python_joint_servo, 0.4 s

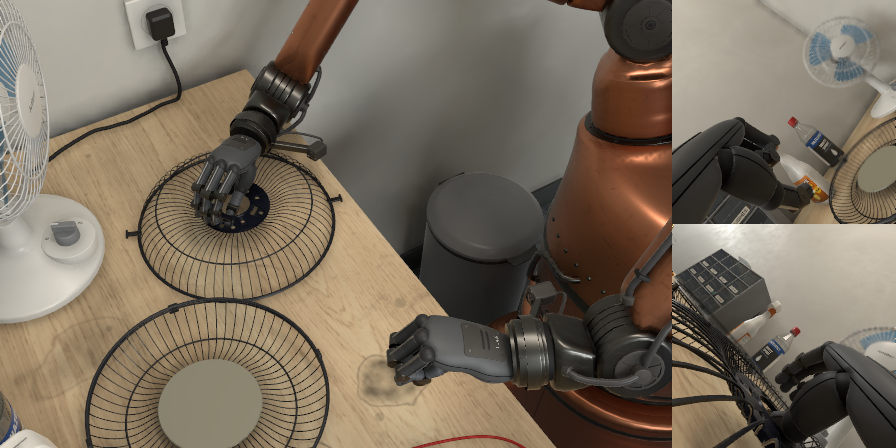R joints 39 54 12 86 92 56 -156, 619 -273 49, 61 45 -65, 52 39 76, 32, tips 12 12 104, 14 58 104, 3 56 105, -12 55 102. L joints -26 38 -36 114 -42 -58 22, 600 87 177, 62 -35 -70, -61 36 -71, 7, tips 13 -15 104, 17 -35 53, 4 -34 54, -9 -31 49. Torso joints 52. Camera 842 399 843, -33 -56 -76, -86 51 0
right.servo_j([0.689, 0.946, 0.203, 1.495, 1.606, 0.977, -2.715])
right.gripper.move(0.032)
right.move_thumb(0.012, 0.012, 0.104)
right.move_index(0.014, 0.058, 0.104)
right.move_middle(0.003, 0.056, 0.105)
right.move_ring(-0.012, 0.055, 0.102)
left.servo_j([-0.446, 0.664, -0.633, 1.991, -0.730, -1.004, 0.378])
left.gripper.move(0.007)
left.move_thumb(0.013, -0.015, 0.104)
left.move_index(0.017, -0.035, 0.053)
left.move_middle(0.004, -0.034, 0.054)
left.move_ring(-0.009, -0.031, 0.049)
torso.move(0.052)

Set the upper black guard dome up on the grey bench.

right.servo_j([0.682, 0.929, 0.190, 1.505, 1.594, 0.956, -2.691])
right.gripper.move(0.027)
right.move_thumb(0.013, 0.020, 0.104)
right.move_index(0.017, 0.059, 0.105)
right.move_middle(0.003, 0.058, 0.105)
right.move_ring(-0.011, 0.059, 0.102)
left.gripper.move(0.006)
left.move_thumb(0.013, -0.016, 0.104)
left.move_index(0.017, -0.035, 0.054)
left.move_ring(-0.009, -0.031, 0.050)
